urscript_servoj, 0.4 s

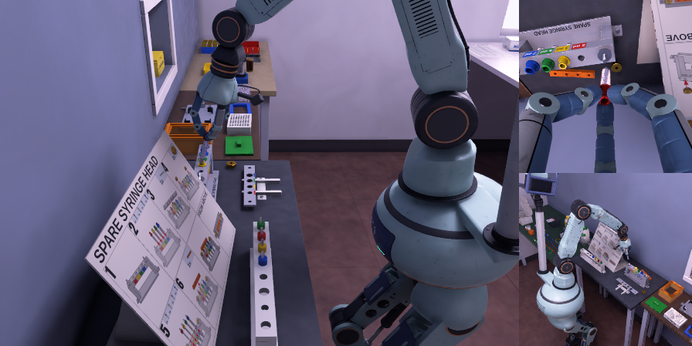R joints 15 10 112 5 35 -67, 465 -120 1027, 26 -5 -97, 64 75 13, 6, tips 0 -12 146, 9 5 146, -9 5 146. Torso joints 273. Base. Camera 401 822 1452, -5 -87 -49, -100 5 1
servoj([0.2619, 0.1785, 1.9566, 0.0944, 0.6105, -1.1743])
rq_move(243)
set_thumb([0.000, -0.012, 0.146])
set_index([0.009, 0.005, 0.146])
set_middle([-0.009, 0.005, 0.146])
set_torso([0.273])
set_base([0.000, 0.000, 0.0000])

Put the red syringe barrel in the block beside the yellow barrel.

servoj([0.3313, 0.4016, 1.6286, 0.0551, 0.9295, -1.1775])
rq_move(255)
set_thumb([0.000, -0.004, 0.142])
set_index([0.000, -0.002, 0.141])
set_middle([0.001, 0.000, 0.140])
